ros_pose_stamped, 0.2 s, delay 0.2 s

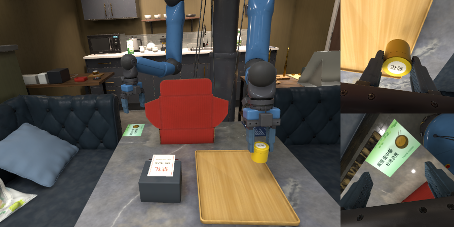R 421 -270 871, 0 0 -100, -98 17 0, 94. L 536 342 872, 15 11 -98, -50 87 2, 47. Base. Camera 1155 418 1226, -78 -51 -37, -53 85 -5
right_pose: {position: {x: 0.4206, y: -0.2702, z: 0.8712}, orientation: {x: -0.643, y: 0.766, z: 0.002, w: 0.002}}
right_gripper: {position: 0.0940}
left_pose: {position: {x: 0.5357, y: 0.3416, z: 0.8724}, orientation: {x: -0.257, y: 0.962, z: 0.035, w: 0.088}}
left_gripper: {position: 0.0474}
base: {forward: 0.0000, left: 0.0000, turn_left: 0.000}

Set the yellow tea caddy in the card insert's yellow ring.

right_pose: {position: {x: 0.4203, y: -0.2703, z: 0.8713}, orientation: {x: -0.643, y: 0.766, z: 0.002, w: 0.002}}
left_pose: {position: {x: 0.4524, y: 0.2935, z: 0.8906}, orientation: {x: -0.257, y: 0.959, z: 0.043, w: 0.114}}
left_gripper: {position: 0.0435}
base: {forward: 0.0001, left: 0.0001, turn_left: 0.000}
